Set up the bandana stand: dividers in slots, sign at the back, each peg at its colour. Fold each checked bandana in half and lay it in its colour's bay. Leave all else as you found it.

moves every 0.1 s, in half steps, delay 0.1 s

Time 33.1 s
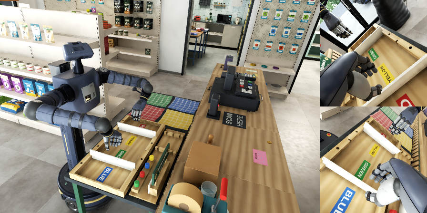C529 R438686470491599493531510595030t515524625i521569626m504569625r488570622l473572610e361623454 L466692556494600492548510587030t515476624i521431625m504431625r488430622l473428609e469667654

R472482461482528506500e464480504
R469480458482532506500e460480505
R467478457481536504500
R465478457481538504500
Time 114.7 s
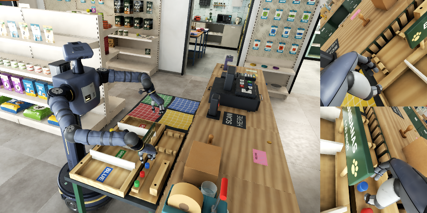C529 R490707469500600500583500555041t515519624i523575625m507575625r490540566l479539559e394664466 L502686568500600500413500550030t515476625i524431626m506431626r490460566l479461560e470656659

R501534504
R498532500
R498526500
R500518500
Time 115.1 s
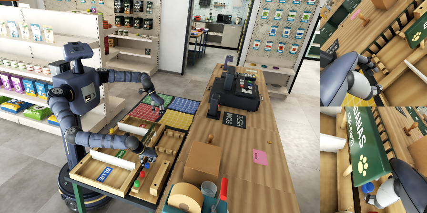C529 R490714470500600500583500555041t515519624i523575625m507575625r490540566l479539559e394667467 L502686568500600500413500550030t515476625i524431626m506431626r490460566l479461560e470656659

R500510500
R500504500
hold
hold
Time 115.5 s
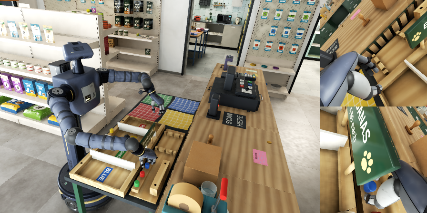C529 R490716470500600500583500555041t515519624i523575625m507575625r490540566l479539559e394668468 L502686568500600500413500550030t515476625i524431626m506431626r490460566l479461560e470656659

Rt500506500i500496500m500495500
hold
Rt500506500i500496500m500495500
Rt500505500i500496500m500495500
Rt500504500i500496500m500495500
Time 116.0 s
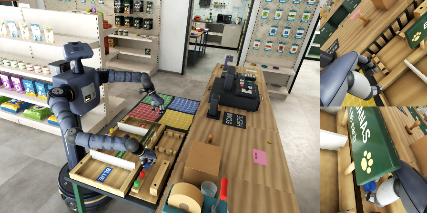C529 R490716470500600500583500555030t515525624i523571625m507570625r490540566l479539559e394669468 L502686568500600500413500550030t515476625i524431626m506431626r490460566l479461560e470656659

Rt500504500i500496500m500495500
Rt500504500i500496500m500495500
Rt500502500i500496500m500498500
Rt500499500i500496501m500501500
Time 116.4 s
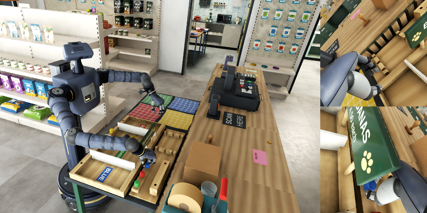C529 R490716470500600500583500555022t515528625i523565625m507565626r490540566l479539559e394668468 L502686568500600500413500550030t515476625i524431626m506431626r490460566l479461560e470656659

Ri500496500
Ri500497500
Rt500509498i500498499m500496499
Rt501514497i500497499m499494498r500500497l501501498
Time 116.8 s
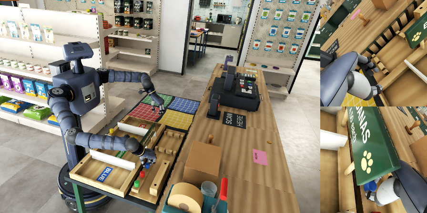C529 R490716470500600500583500555023t515526625i524562626m507566626r490540566l479539559e394668468 L502686568500600500413500550030t515476625i524431626m506431626r490460566l479461560e470656659

Rt501510498i500498499
Rt501510497i499496498r500500497l501500497
Rt501511497i499495498m500494498r500500497l500500498
Rt501512497m500493498l500500498
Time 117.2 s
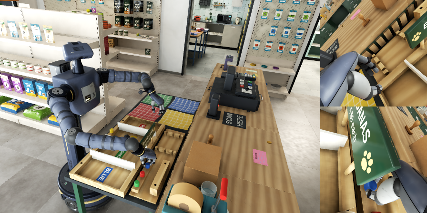C529 R490716470500600500583500555019t515530624i524563625m506565625r490540563l479539556e394668468 L502686568500600500413500550030t515476625i524431626m506431626r490460566l479461560e470656659

Rr500500497l500500498
Ri499494499r500500497l500501498
R500498500m500493497l500501498
R500496500r500501497l500501498
R500490500
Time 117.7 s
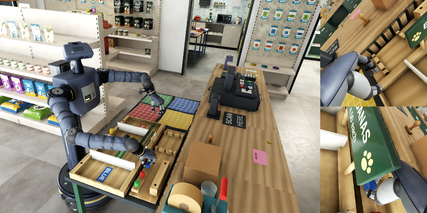C529 R490716470500600500583500555019t515530624i524563625m506565626r490540559l479540553e394668468 L502686568500600500413500550030t515476625i524431626m506431626r490460566l479461560e470656659

R500484500t501513496l500501498
R500478500r499501499
R500474500t501514496i499494498l500501499
R498468500m500493497r500502499
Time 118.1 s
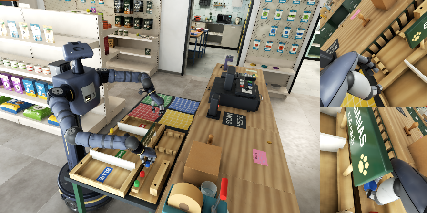C529 R490713470500600500583500555018t515530624i524562625m506564625r490541557l478541551e394667467 L502686568500600500413500550030t515476625i524431626m506431626r490460566l479461560e470656659

R498462500m500492497
R499454498t501514496
R497450495t501515496
R491450486i498493498e494472490
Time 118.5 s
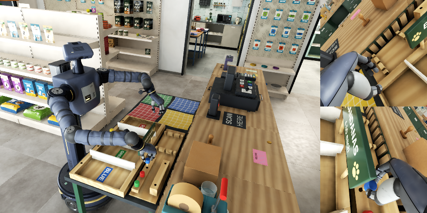C529 R490705470500600500583500555018t515530624i524562625m506564625r490543556l478542551e394664466 L502686568500600500413500550030t515476625i524431626m506431626r490460566l479461560e470656659

R485456476500498500500
R478464462t501516495
R472472452501498502500
R464478451500496500500i499492497m500491497
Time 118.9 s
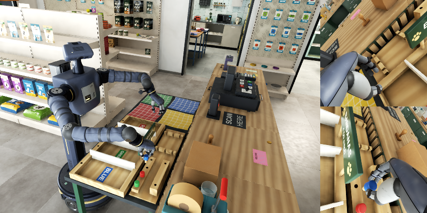C529 R487696465500600500583500556018t515530624i523562625m506564625r490543556l478542551e393659464 L502686568500600500413500550030t515476625i524431626m506431626r490460566l479461560e470657659

R457482455500496500500
R446488467500494500500
R435490479500494500500
R425494488500494500500
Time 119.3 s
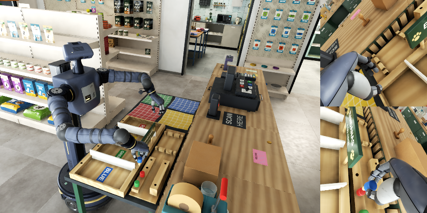C529 R478692455500600500581500559018t515530624i524562625m506564625r490543556l478542551e386658460 L502686568500600500413500550030t515476625i524431626m506431626r490460566l479461560e470656659

R415498494500494502500e417504468
R411500502501492502500e414500472
R410502506502492500500e409498476
R411502510500492500500e410500483
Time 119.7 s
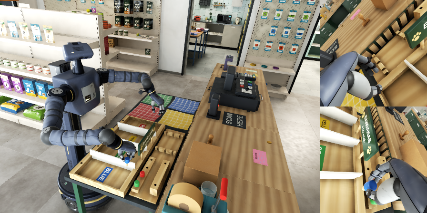C529 R461691454500600499578500562018t515530624i524562625m506564625r490543556l478542551e369659453 L502686568500600500413499550030t515476625i524431626m506431626r490460566l479461560e470657659

R412502514500492500500e414500488
R415504521502490500500e415492492
R416504525502490500500
R415504529500490500500
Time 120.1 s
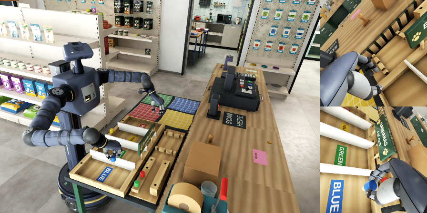C529 R442692457501600499574500567018t515530624i524562625m506564625r490543556l478542551e350658450 L502686568500600500413499550030t515476625i524431626m506431626r490460566l479461560e470657659

R415506529500490500500
R417506530500490500500
R417504530500490500500
R415504529502490500500
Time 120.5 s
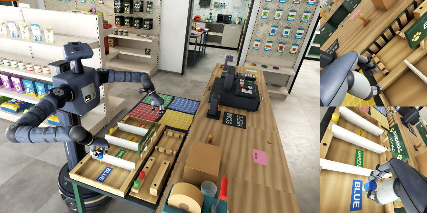C529 R424693463501600499569500572018t515530624i524562625m506564625r490543556l478542551e332654451 L502686568500600500413499550030t515476625i524431626m506431626r490460566l479461560e470657659

R415506527502490500500
R417508528500490500500
R422508527500490502500
R435512524500492502500
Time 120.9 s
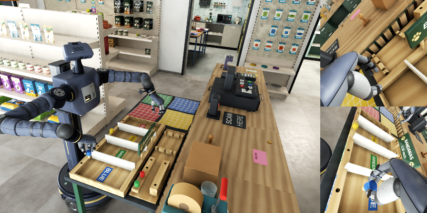C529 R406694469502600499563500577018t515530624i524562625m506564625r490543556l478542551e315644456 L502686568500600500413499550030t515476625i524431626m506431626r490460566l479461560e470657659

R451520517500494500500
R467530511
R483538504502498500500
R493538503
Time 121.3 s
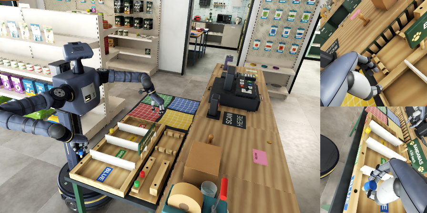C529 R395698472502600498560500580018t515530624i524562625m506564625r490543556l478542551e306637462 L502686568500600500413500550030t515476625i524431626m506431626r490460566l479461560e470657659

R498534500
R500528500
R500518500
R500510500
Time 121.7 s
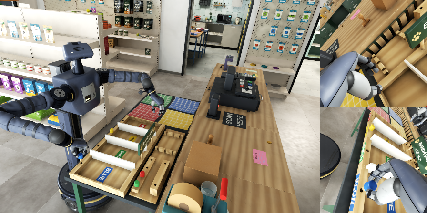C529 R394705473501600499559500580018t515530624i524562625m506564625r490543556l478542551e306638461 L502686568500600500413500550030t515476625i524431626m506431626r490460566l479461560e470657659

hold
hold
hold
R500502500499500498500
hold
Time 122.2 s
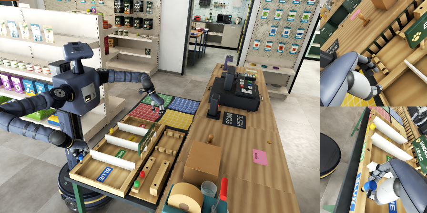C529 R394707473501600499559500580018t515530624i524562625m506564625r490543556l478542551e307638461 L502686568500600500413500550030t515476625i524431626m506431626r490460566l479461560e470657659

R499504498499500496500
R499506498
R499506498
R500506500
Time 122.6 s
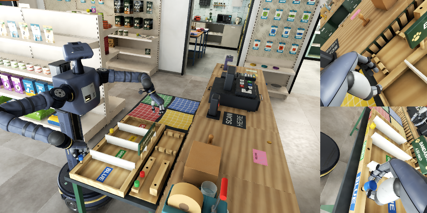C529 R394708472504600498559499581018t515530624i524562625m506564625r490543556l478542551e306637461 L502686568500600500413500550030t515476625i524431626m506431626r490460566l479461560e470657659

R500508500
R500508500
R500506500
R500506502
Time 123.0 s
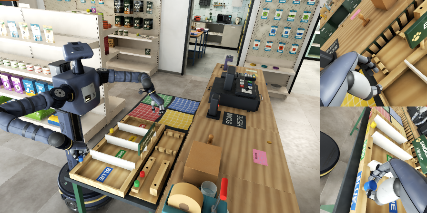C529 R394709472504600498559499580018t515530624i524562625m506564625r490543556l478542551e306638461 L502686568500600500413500550030t515476625i524431626m506431626r490460566l479461560e470657659

hold
hold
hold
R500502500m500490496
R500506500
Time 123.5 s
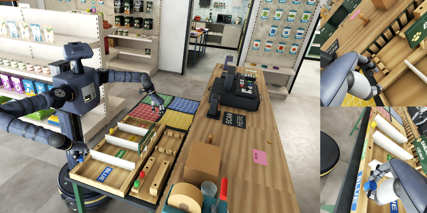C529 R394710472504600498559499580018t515530624i524562625m506564625r490543556l478542551e306638461 L502686568500600500413500550030t515476625i524431626m506431626r490460566l479461560e470657659

R500510500
R500510500
R500510500
R500512500
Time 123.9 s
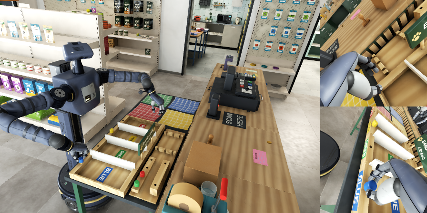C529 R394712472504600498559499580018t515530624i524562625m507564625r490543556l478542551e307638461 L502686568500600500413500550030t515476625i524431626m506431626r490460566l479461560e470657659

R500512500
R500510500
R500510500
R500508500
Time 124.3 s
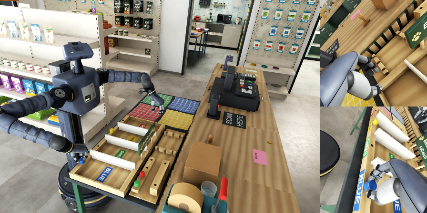C529 R394714472504600498559499581018t515530624i524562625m507564625r490543556l478542551e308639460 L502686568500600500413500550030t515476625i524431626m506431626r490460566l479461560e470657659

R500506500
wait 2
Rt501509498i499497499m500496498
Rt500501500i500500501m500500501
Rt500499500i500502500m500501500
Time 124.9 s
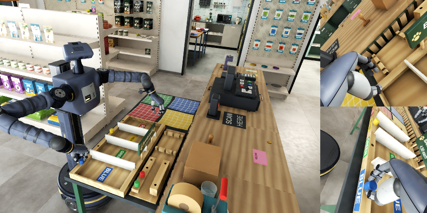C529 R394715472504600498559499580019t515529624i523562625m507564625r490543556l478542551e308639460 L502686568500600500413500550030t515476625i524431626m506431626r490460566l479461560e470657659

Rt500497500i500502500m500503500
Rt500496499i500503499m500503499
Rt500493500i500507500m500507500r500499502l500499501
Rt500495500i500507500r500497503l501497503
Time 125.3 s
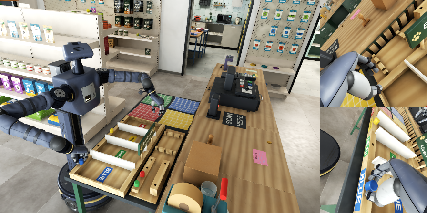C529 R394716472504600498559499580026t515525624i524565625m507567625r490543556l478542551e308639460 L502686568500600500413500550030t515476625i524431626m506431626r490460566l479461560e470657659

Rr500499505l501498505
Rr500499504l500499503
Ri500501501l500500502
Rr500500502l500500502
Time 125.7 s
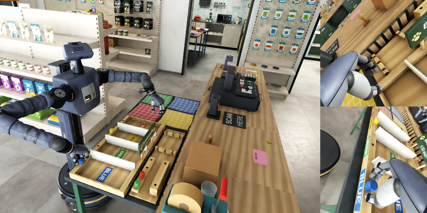C529 R394716472504600498559499580036t515521624i524571625m507573625r490541561l478539555e308639460 L502686568500600500413500550030t515476625i524431626m506431626r490460566l479461560e470657659

Ri500501500r500500502
hold
Rr500500502l500500502
hold
R500496500t500497500i500503500m500503500r500500502
R500490500l501500501
R500480500
